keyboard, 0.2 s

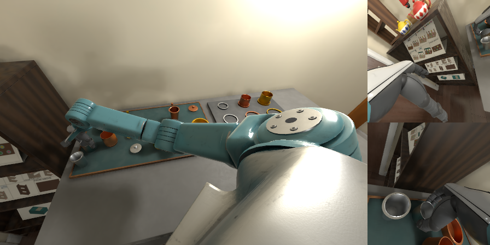R -401 480 360, 0 100 0, -88 0 47, 47, tips 15 15 125, 21 77 125, 4 77 125. L -500 314 -15, 0 100 0, 79 0 -62, 96, tips 15 12 123, 21 -106 124, 4 -106 125. Base. Head -52 45. Camera 1329, 0 71 71, 100 0 0

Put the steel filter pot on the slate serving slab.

R> f1 x7 thumb 0 -2 0 index 0 -5 0 middle 0 -4 0
